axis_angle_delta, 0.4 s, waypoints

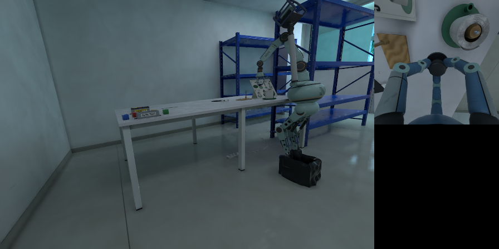R 335 192 947, -1 0 -100, -90 43 1, 29, tips 0 -22 146, 21 12 146, -19 11 146. Base. Camera -1088 1964 947, 88 -43 -22, -45 -89 -7

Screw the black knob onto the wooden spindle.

position: -7.9 -3.5 0.1; rotation: -0.01 0.02 1.00 30.8; gripper: 1.5; thumb: 0.0 1.6 -0.7; index: -2.1 -1.2 -1.1; middle: 2.1 -1.2 -1.1
base: 0.0 0.0 0.0
